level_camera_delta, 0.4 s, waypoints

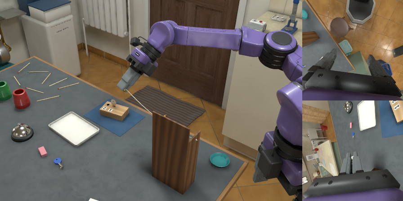R -84 568 852, -62 70 -36, 45 69 57, 8. L 223 475 359, 0 100 0, 22 0 -98, 94. Camera 1672, 0 59 81, 100 -1 0

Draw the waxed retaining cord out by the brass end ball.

R502429469500500500493 L500500500
